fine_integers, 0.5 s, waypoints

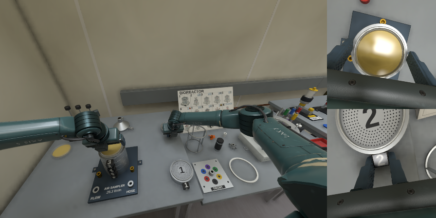R 600 -253 18, 38 -7 -92, -19 -98 -1, 26. L 511 65 156, 41 -8 -91, -17 -99 1, 96. Base. Camera 113 -30 571, 78 -28 -56, -34 -94 0
59971,-25279,1812,30355,-2852,6153,2563,51051,6547,15650,30158,-2497,6660,9624,0,0,0

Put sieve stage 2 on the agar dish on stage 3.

59367,-24000,4812,30341,-2932,6148,1531,52197,8261,17650,30189,-2449,6621,10024,-3,-24,0
